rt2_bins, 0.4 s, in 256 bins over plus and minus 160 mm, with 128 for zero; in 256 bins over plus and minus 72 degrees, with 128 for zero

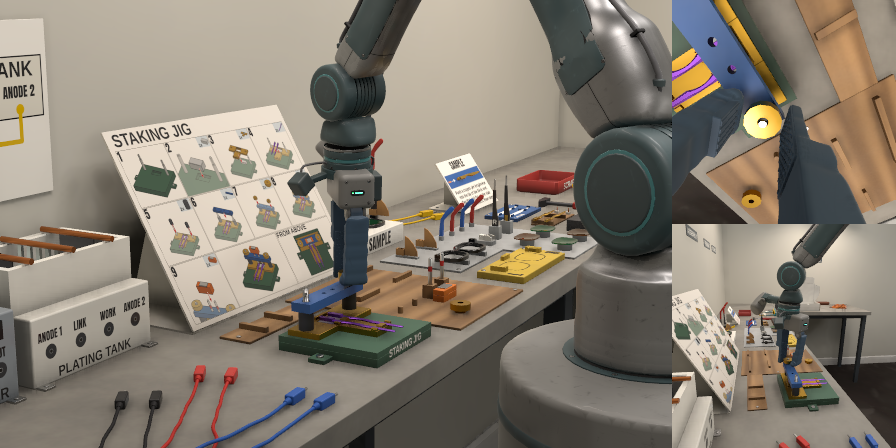R 543 22 74, 8 -4 -100, 93 -36 8, 35. Base. Camera -689 866 454, 81 -55 -21, -56 -83 -1

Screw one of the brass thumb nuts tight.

0 126 139 128 128 127 218 156 128 128 128
